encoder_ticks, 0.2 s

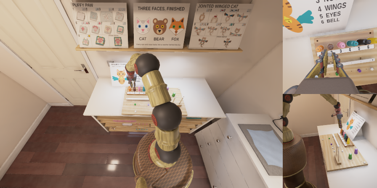R joints 9 25 30 76 -7 41 33, 703 -126 1034, 12 -10 -99, -60 -80 1, 16. Torso joints 328. Base. Camera 45 153 1812, 52 -31 -80, -50 -87 0
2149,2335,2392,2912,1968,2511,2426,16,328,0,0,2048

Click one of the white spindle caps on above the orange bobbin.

2128,2370,2372,2869,1980,2530,2392,0,328,0,0,2048
